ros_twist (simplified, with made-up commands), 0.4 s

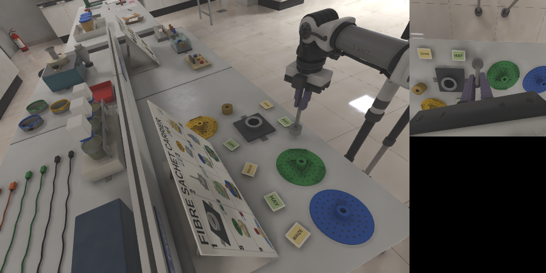R 543 -156 145, 0 0 -100, -27 96 0, 12. Base. Camera 955 234 563, -16 -70 -70, -92 37 -16

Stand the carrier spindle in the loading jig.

twist: {linear: {x: 0.083, y: -0.103, z: 0.116}, angular: {x: -0.01, y: 0.01, z: 0.55}}
gripper: {position: 0.000}
cmd_vel: {linear: {x: 0.000, y: 0.000}, angular: {z: 0.000}}
